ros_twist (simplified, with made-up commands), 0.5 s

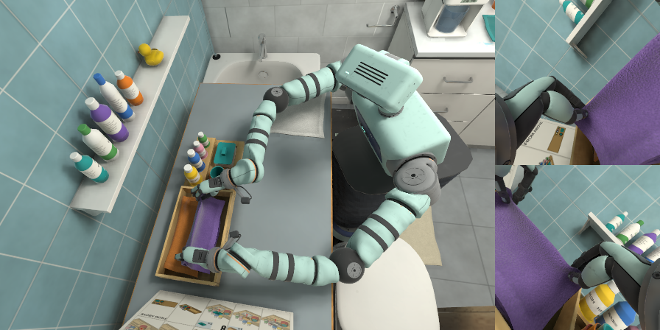R 779 74 892, 55 -3 -83, 83 -4 55, 3, tips 13 34 103, 17 48 106, 3 51 104. L 847 253 893, 53 -17 -83, -79 26 -56, 3, tips 12 -29 104, 14 -42 105, 4 -47 105. Base. Camera 608 458 1693, -1 -50 -86, -97 21 -11

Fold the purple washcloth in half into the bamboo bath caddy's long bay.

right_twist: {linear: {x: 0.052, y: -0.020, z: -0.040}, angular: {x: 0.01, y: -0.04, z: -0.01}}
right_gripper: {position: 0.000}
right_thumb: {thumb_x: 0.000, thumb_y: 0.000, thumb_z: 0.000}
right_index: {index_x: 0.000, index_y: 0.000, index_z: 0.000}
right_middle: {middle_x: 0.000, middle_y: 0.000, middle_z: 0.000}
left_twist: {linear: {x: 0.054, y: -0.020, z: -0.040}, angular: {x: -0.02, y: -0.04, z: -0.01}}
left_gripper: {position: 0.000}
left_thumb: {thumb_x: 0.000, thumb_y: 0.000, thumb_z: 0.000}
left_index: {index_x: 0.000, index_y: 0.000, index_z: 0.000}
left_middle: {middle_x: 0.000, middle_y: 0.000, middle_z: 0.000}
cmd_vel: {linear: {x: 0.000, y: 0.000}, angular: {z: 0.000}}
